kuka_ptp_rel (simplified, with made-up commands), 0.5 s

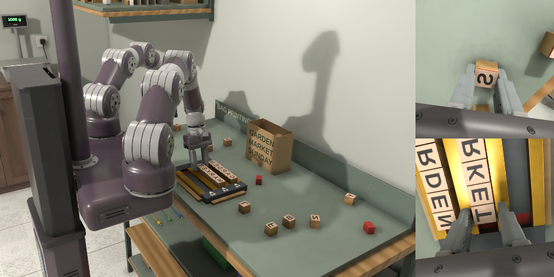R joints -47 50 19 72 -10 47 -36, 390 123 860, 1 -19 -98, -100 -1 -1, 39. L joints 40 54 23 58 0 45 -20, 446 517 844, 0 0 -100, -35 94 0, 29. Torso joints 721. Base. Camera -261 -966 1526, 49 78 -40, 85 -53 2

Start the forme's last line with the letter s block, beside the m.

R: PTP_REL {A1 0.05, A2 -2.17, A3 -0.09, A4 1.31, A5 -0.03, A6 0.76, A7 0.14}
R: GRIP(35.8)
L: PTP_REL {A1 -0.03, A2 -1.96, A3 -0.16, A4 1.08, A5 0.00, A6 1.08, A7 0.03}
L: GRIP(0.1)
